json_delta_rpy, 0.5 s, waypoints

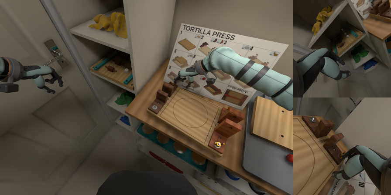R 557 -171 65, 0 0 -100, 43 90 0, 30, tips 13 12 104, 12 72 105, 5 37 63. L 431 337 177, 0 0 -100, -93 36 0, 12, tips 12 -22 104, 13 -57 106, 6 -36 62. Base. Camera 148 1 496, 60 1 -80, 1 -100 0

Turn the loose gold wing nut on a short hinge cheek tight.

{"right": {"position": {"x": 3.4, "y": 33.1, "z": -0.6}, "rotation": {"roll": 0.0, "pitch": -0.2, "yaw": 5.0}, "grip": 0.32, "thumb": {"thumb_x": 0.0, "thumb_y": -0.1, "thumb_z": 0.0}, "index": {"index_x": 1.4, "index_y": -8.4, "index_z": -0.1}, "middle": {"middle_x": 0.0, "middle_y": 0.0, "middle_z": 0.1}}, "left": {"position": {"x": -1.0, "y": -0.2, "z": 0.4}, "thumb": {"thumb_x": -0.5, "thumb_y": 0.4, "thumb_z": 0.0}, "index": {"index_x": 0.0, "index_y": -0.7, "index_z": 0.0}, "middle": {"middle_x": -0.1, "middle_y": -0.5, "middle_z": -0.3}}, "base": {"forward": -0.1, "left": -0.1, "turn_left": 0.0}}
